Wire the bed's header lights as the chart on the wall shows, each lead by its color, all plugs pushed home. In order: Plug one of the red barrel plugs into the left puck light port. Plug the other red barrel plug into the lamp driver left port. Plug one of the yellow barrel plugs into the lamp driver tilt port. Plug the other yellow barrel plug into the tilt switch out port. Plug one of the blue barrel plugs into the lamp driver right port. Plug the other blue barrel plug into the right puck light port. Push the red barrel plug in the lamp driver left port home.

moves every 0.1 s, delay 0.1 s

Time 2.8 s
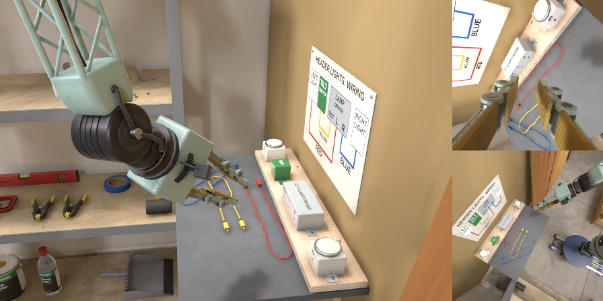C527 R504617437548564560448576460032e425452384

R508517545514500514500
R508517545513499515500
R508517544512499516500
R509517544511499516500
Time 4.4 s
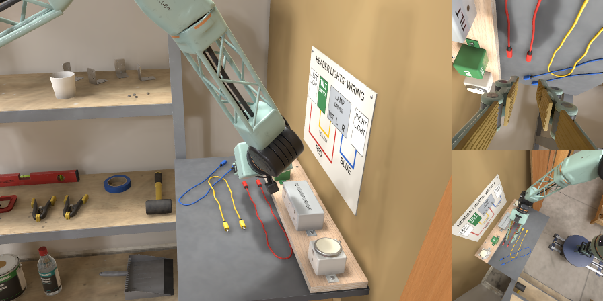C527 R517649512485558580402502480032e460508422

R501523519501502502500
R500512508
R501505502501502499500
hold
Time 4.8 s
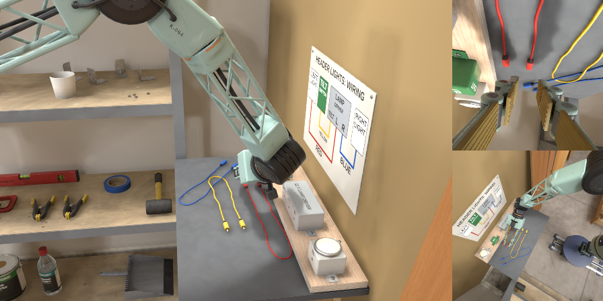C527 R517656517484557581402500481032e461514425

hold
R500506503500500500500
R499512505
R499518505
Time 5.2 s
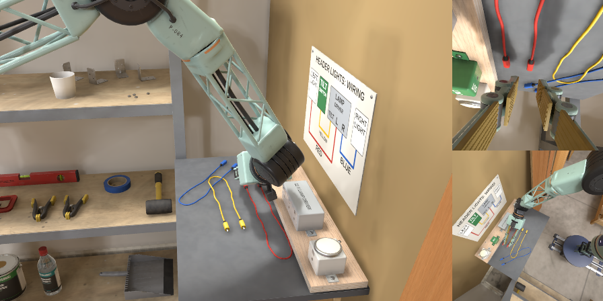C527 R517658518485557581402500481032e462516426

R499517503
R500514501
R500510501
R500504500
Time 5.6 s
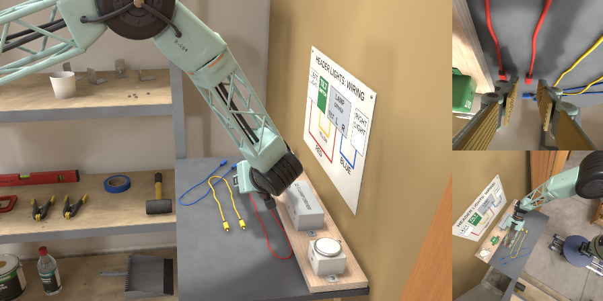C527 R517664519484556581402500481032e463521427

R500502500500500500500
hold
R500500500500500500492
R500500500
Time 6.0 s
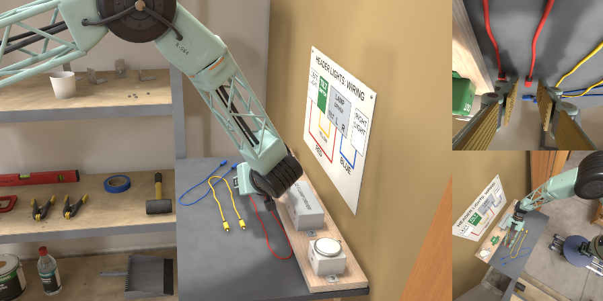C527 R517665519484556581402500481032e464522427

hold
hold
R500500500500500500476
hold
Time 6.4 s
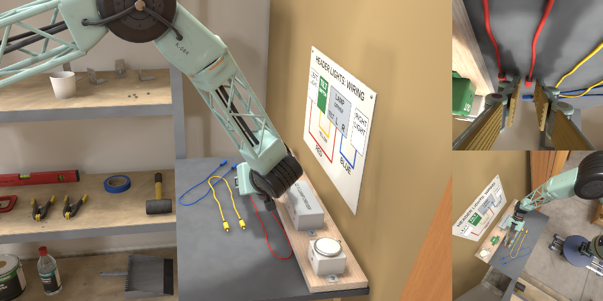C527 R517665519484556581402500481015e464522427

hold
hold
hold
hold
R500487500500501500500
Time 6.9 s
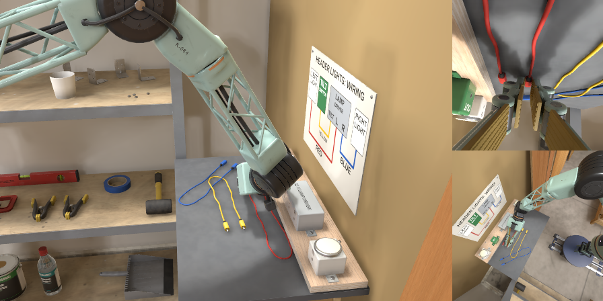C527 R517665519484556581402500481011e464522427

R500475501500504500500
R500470503499510501500
R499476505499515503500
R498480509500517503500
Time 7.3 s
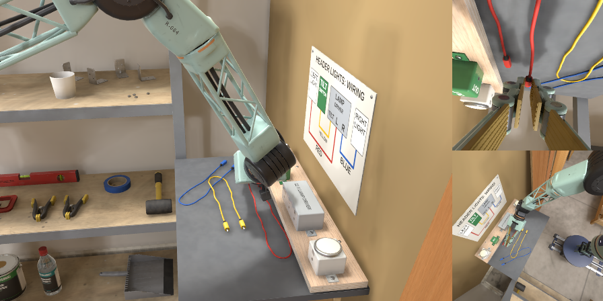C527 R517654520495556582400498495011e458509427

R498482510500518503500
R497486513500518503500
R497489516500518502500
R497492518500518502500
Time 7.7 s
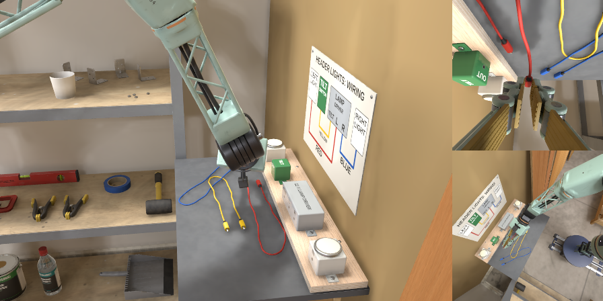C527 R516648525514555582402494521011e450498433

R496495518500519502500
R496497518501519502500
R496498520501519502500
R496500520501519502500
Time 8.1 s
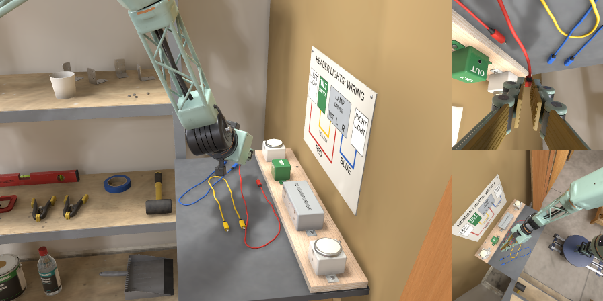C527 R514646533532555577411489545011e442493444

R496500520500520502500
R496500520500520501500
R497500520501520501500
R497500520501520501500
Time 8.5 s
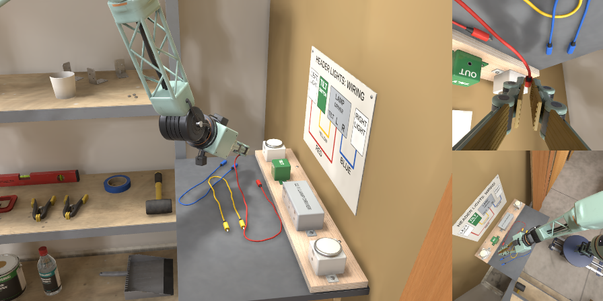C527 R512646541549555567427485566011e432491457

R497500520501520501500
R497501520501520501500
R497501520501520500500
R498503520501521500500
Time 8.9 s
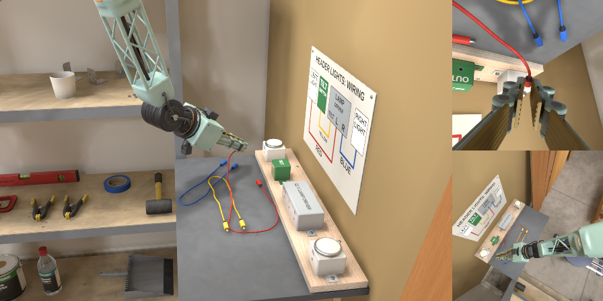C527 R511647547562556555444481581011e425491468

R499504520501521500500
R502507519502520500500
R505510516502520500500
R510516512502520499500
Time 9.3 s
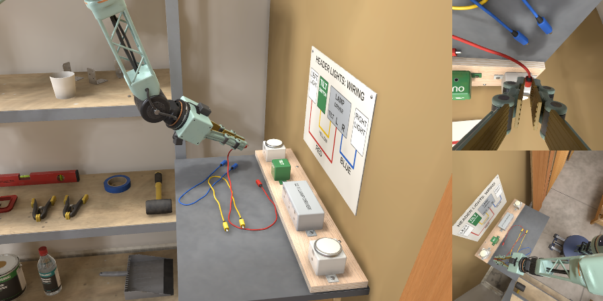C527 R512650555575556536472477593011e413498485

R515519508502518499500
R519518504501512499500
R520513503
R514506502
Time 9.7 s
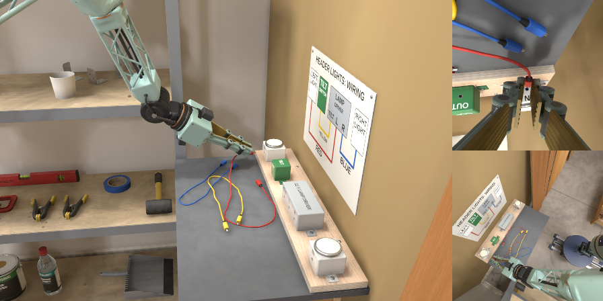C527 R518657558580555523489476596011e412508492

hold
hold
hold
hold
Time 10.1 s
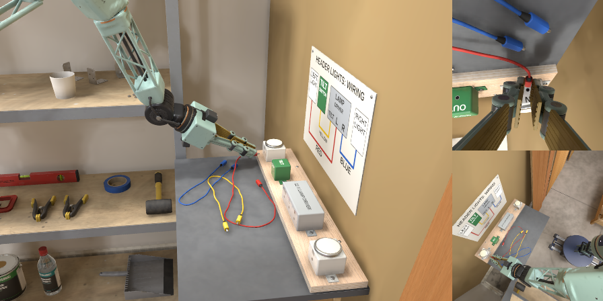C527 R520657558580555524489475596011e413509492

hold
R501499501500501500500
R503499501501501500500
R505498501
R506498500501501500500
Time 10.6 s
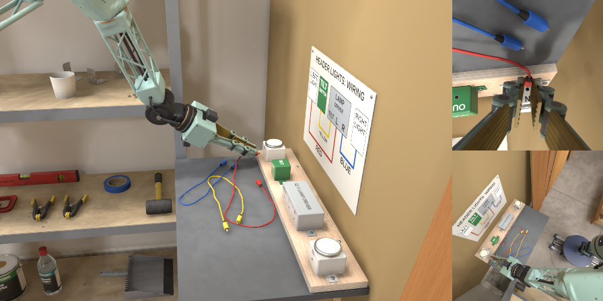C527 R521657558581555523490475596011e414510492

R506497501
R506498501
R506499501501500500500
R505500501
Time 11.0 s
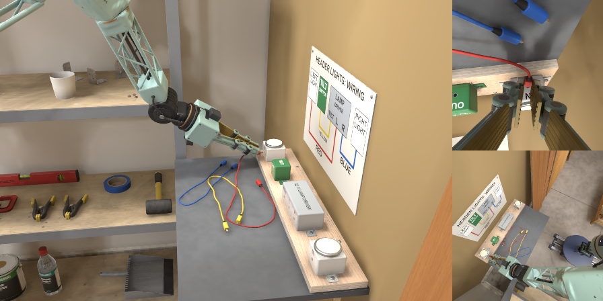C527 R523656558581555523491474596011e415510491

R505500501
R507500500
R508500501
R509500501
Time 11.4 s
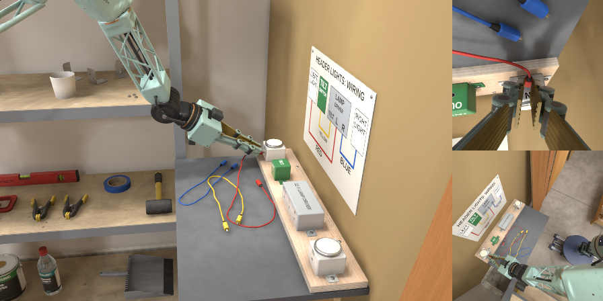C527 R525656559580555523490474596011e415510491

R509500501
hold
hold
R505499500500500499500
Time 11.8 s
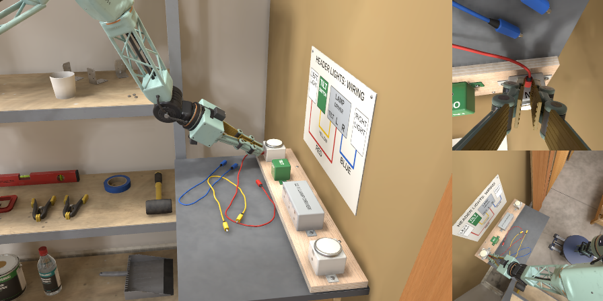C527 R526656559580555524490473596010e416511490

hold
hold
hold
R502500500
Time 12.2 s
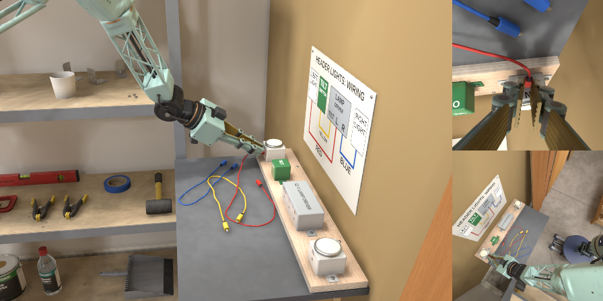C527 R526656559579556523490474596010e416510490

R500500500
hold
R500500500
hold
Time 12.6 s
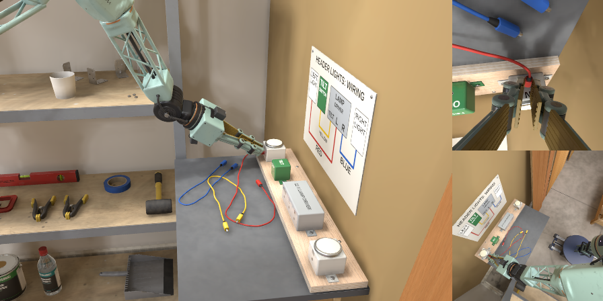C527 R526656559581555523490474596010e416511491

hold
hold
hold
hold
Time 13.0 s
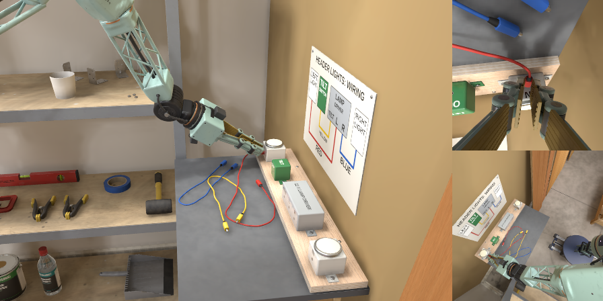C527 R526656559580555523491474596011e416511491

R501500500499500501521
hold
hold
hold
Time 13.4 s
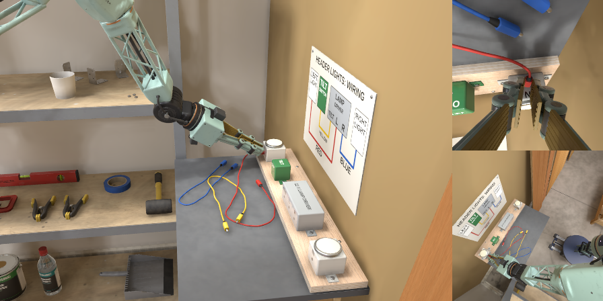C527 R526656559580555523490474596021e416511491

R500500500501500499500
hold
R499498500
R494488498
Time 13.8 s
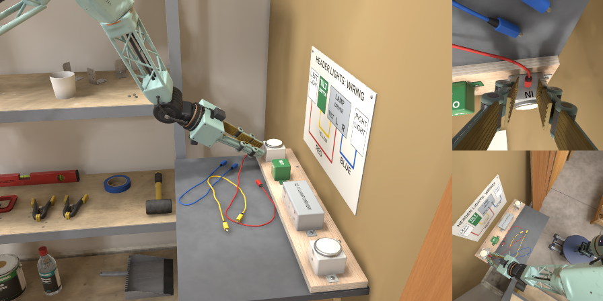C527 R526656559581555523490474596032e416511491

R488477497499498500500
R487474493498492500500
R490479488497486501500
R495486484497483501500
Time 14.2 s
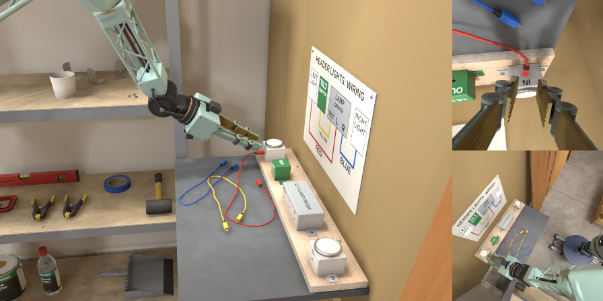C527 R522648557579554528483475595032e414500485

R497490483497481500500
R499496482497480500500
R501499481497480501500
R502500481497480501500
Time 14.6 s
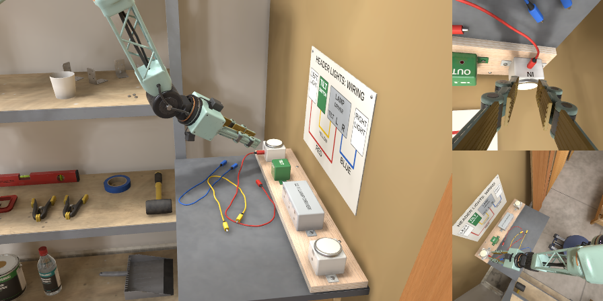C527 R521644550570555545459481589032e421492472

R503501482498480500500
R503502481498479500500
R503503481498479500500
R503503481498480500500
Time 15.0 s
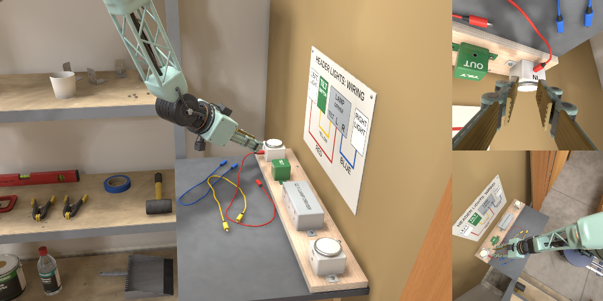C527 R522644542557557559436486576032e431491459

R503503481498480499500
R503503480498479499500
R504504480498479499500
R504504480498480499500
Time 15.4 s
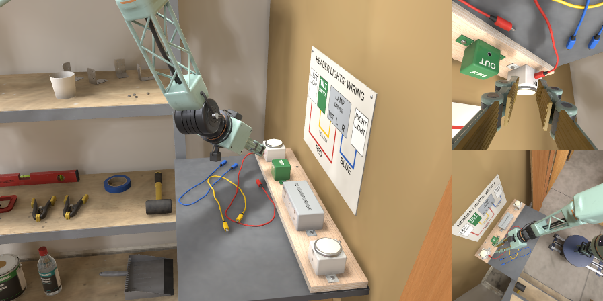C527 R523644535541559570418491556032e440492446

R503503481498480499500
R503502481499480499500
R504504480499480498494
R504507480499480498500
